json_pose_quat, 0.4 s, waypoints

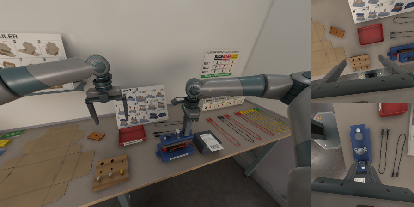R 518 -289 949, 0 0 -100, 98 -21 0, 34. L 586 89 1047, 0 0 -100, 0 -100 0, 128. Base. Camera 144 -23 1375, 84 -20 -50, -24 -97 0
{"right": {"position": [0.518, -0.289, 0.949], "rotation": [0.001, -0.778, -0.628, 0.001], "gripper": 0.034}, "left": {"position": [0.586, 0.089, 1.047], "rotation": [0.001, -1.000, -0.001, 0.001], "gripper": 0.128}, "base": [0.000, 0.000, 0.000]}

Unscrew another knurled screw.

{"right": {"rotation": [-0.001, -0.990, -0.140, 0.001]}}
